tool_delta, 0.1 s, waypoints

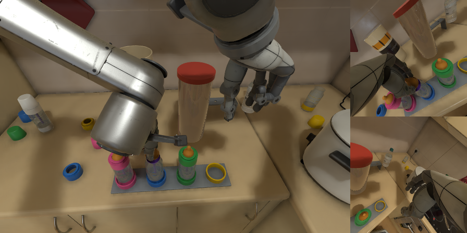R 126 203 249, 0 100 0, 88 0 47, 49, tips 13 18 134, 26 83 136, 7 84 135, -11 44 71. L -65 386 286, 0 100 0, 5 0 -100, 24, tips 15 -30 135, 26 -70 136, 7 -70 136, -11 -44 70. Base. Head -13 42. Camera 546, 0 67 74, 100 0 0

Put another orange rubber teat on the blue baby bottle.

R500500500500500500501t500500500i500500500r500500498 L500500511500501499496t500498500i499502499m500501500r500500500 B500500501 E501500
